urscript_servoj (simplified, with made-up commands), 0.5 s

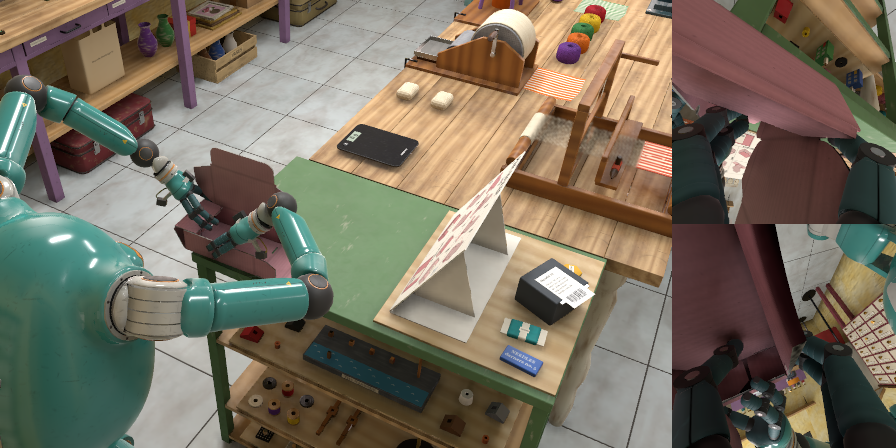R joints 72 44 -54 88 -67 73 49, 435 2 889, -35 66 -67, -92 -13 36, 41, tips 0 -55 147, 12 0 141, -12 5 144. L joints 114 66 -118 107 -43 12 61, 524 87 909, 27 -65 -71, 81 56 -20, 83, tips 0 50 145, 12 -51 146, -12 -48 147. Torso joints 451. Base. Camera -493 -967 2057, 65 42 -63, 56 -83 2
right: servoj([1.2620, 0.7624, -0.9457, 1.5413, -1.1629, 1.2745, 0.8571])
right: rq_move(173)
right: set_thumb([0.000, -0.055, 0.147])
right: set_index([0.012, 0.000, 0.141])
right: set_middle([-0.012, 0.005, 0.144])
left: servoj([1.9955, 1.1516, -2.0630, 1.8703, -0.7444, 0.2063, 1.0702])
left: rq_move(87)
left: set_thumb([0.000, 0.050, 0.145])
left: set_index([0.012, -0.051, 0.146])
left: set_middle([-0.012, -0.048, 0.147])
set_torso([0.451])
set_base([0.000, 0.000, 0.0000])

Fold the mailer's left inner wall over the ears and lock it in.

right: servoj([1.2582, 0.7473, -0.9634, 1.4969, -1.1482, 1.3075, 0.8690])
right: rq_move(202)
right: set_thumb([0.000, -0.058, 0.148])
right: set_index([0.012, -0.006, 0.137])
right: set_middle([-0.012, -0.001, 0.141])
left: servoj([1.8616, 1.1880, -1.8861, 1.8009, -0.6346, 0.3584, 1.0111])
left: rq_move(121)
left: set_thumb([0.000, 0.042, 0.146])
left: set_index([0.012, -0.044, 0.147])
left: set_middle([-0.012, -0.042, 0.147])
set_torso([0.450])
set_base([0.000, 0.000, 0.0002])
